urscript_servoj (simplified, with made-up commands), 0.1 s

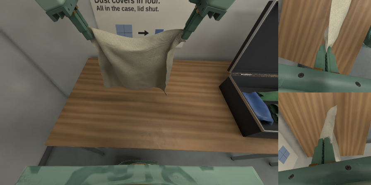R joints 110 38 -71 101 146 -124 20, 479 -142 390, 16 20 -97, -99 2 -15, 2. L joints 113 42 -76 101 145 -117 14, 481 158 387, 14 -24 -96, -99 -5 -13, 2. Torso joints 320. Base. Head 0 54. Camera 146 0 546, 58 0 -81, 0 -100 0
right: servoj([1.9278, 0.6671, -1.2366, 1.7592, 2.5415, -2.1692, 0.3504])
right: rq_move(251)
left: servoj([1.9767, 0.7415, -1.3230, 1.7587, 2.5361, -2.0430, 0.2466])
left: rq_move(251)
set_torso([0.320])
set_base([0.000, 0.000, 0.0000])
set_head([0.0017, 0.9491])

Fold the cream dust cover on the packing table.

right: servoj([1.9284, 0.6703, -1.2368, 1.7589, 2.5449, -2.1714, 0.3475])
right: rq_move(255)
left: servoj([1.9778, 0.7466, -1.3227, 1.7597, 2.5378, -2.0447, 0.2461])
left: rq_move(255)
set_base([0.000, 0.000, 0.0001])
